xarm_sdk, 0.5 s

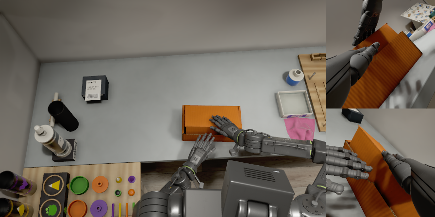R 427 -35 897, 1 23 -97, 85 51 12, 26, tips 47 87 63, 23 121 80, 4 130 84, -15 123 80, -34 103 71. L 376 33 836, 54 -31 -78, -67 39 -63, 26, tips 47 -87 63, 22 -122 80, 3 -129 86, -16 -117 86, -33 -103 71. Base. Camera -1 148 2113, 42 6 -91, 4 -100 -5
right.set_servo_cartesian([427.4, -34.8, 896.9, 172.7, -11.1, 122.1])
right.set_gripper_position(274)
right.move_thumb(47.0, 87.2, 62.6)
right.move_index(23.3, 121.4, 79.7)
right.move_middle(3.7, 130.1, 84.1)
right.move_ring(-15.2, 123.3, 80.3)
right.move_little(-33.5, 103.2, 71.4)
left.set_servo_cartesian([375.6, 32.8, 835.9, -141.1, 0.1, -120.1])
left.set_gripper_position(271)
left.move_thumb(46.8, -87.1, 62.8)
left.move_index(22.3, -121.5, 80.4)
left.move_middle(3.3, -129.3, 85.6)
left.move_ring(-15.8, -117.0, 86.4)
left.move_little(-33.1, -102.7, 71.3)
base.move(0.0, 0.0, 0.0)

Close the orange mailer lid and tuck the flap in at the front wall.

right.set_servo_cartesian([421.1, -34.3, 834.8, 159.6, -2.5, 124.1])
right.set_gripper_position(238)
right.move_thumb(47.1, 86.7, 62.3)
right.move_index(22.3, 117.4, 84.7)
right.move_middle(3.6, 126.9, 87.1)
right.move_ring(-15.1, 123.5, 80.3)
right.move_little(-33.5, 103.6, 70.9)
left.set_servo_cartesian([361.4, 127.8, 886.2, -148.7, 0.4, -125.8])
left.set_gripper_position(275)
left.move_thumb(46.8, -87.0, 62.7)
left.move_index(22.2, -121.9, 80.6)
left.move_middle(3.2, -129.2, 85.7)
left.move_ring(-15.2, -122.0, 81.4)
left.move_little(-34.2, -103.0, 71.2)
base.move(-0.1, 0.0, 0.0)
